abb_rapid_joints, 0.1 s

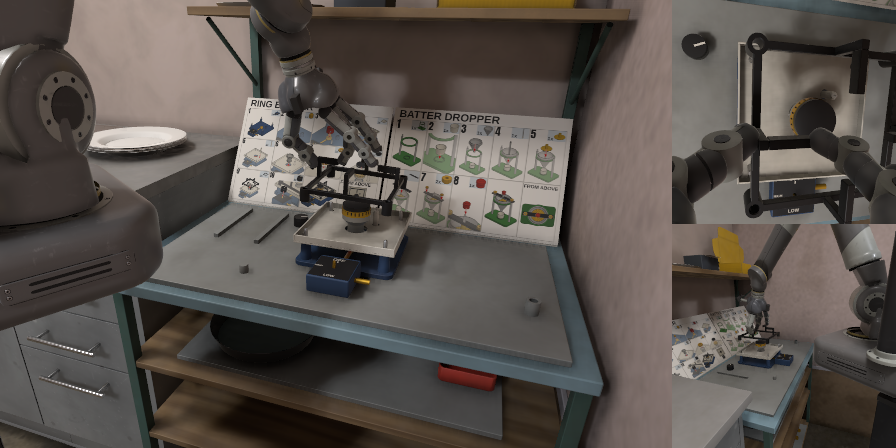R joints -37 17 -21 120 -13 30 72, 575 122 994, 33 -5 -94, 49 -84 22, 38, tips 0 -31 175, 30 94 176, 0 30 178, -30 98 175. Torso joints 769. Base. Camera -9 -561 1231, 61 68 -39, 75 -66 2
MoveAbsJ [-36.5,17.5,-21.0,120.4,-13.0,29.7,72.4], vmax, fine, tool0;
g_MoveTo 38.5;
Set_thumb [0.0,-31.4,174.7];
Set_index [30.3,94.3,176.1];
Set_middle [0.0,30.4,178.2];
Set_ring [-30.3,98.2,175.3];
Set_torso [769.3];
Set_base [0.0,0.0,0.0];

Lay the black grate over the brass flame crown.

MoveAbsJ [-37.1,19.0,-21.4,121.5,-12.9,26.7,74.3], vmax, fine, tool0;
g_MoveTo 23.4;
Set_thumb [0.0,-9.4,167.0];
Set_index [30.3,94.2,176.2];
Set_middle [0.0,-6.1,162.4];
Set_ring [-30.3,98.4,175.2];
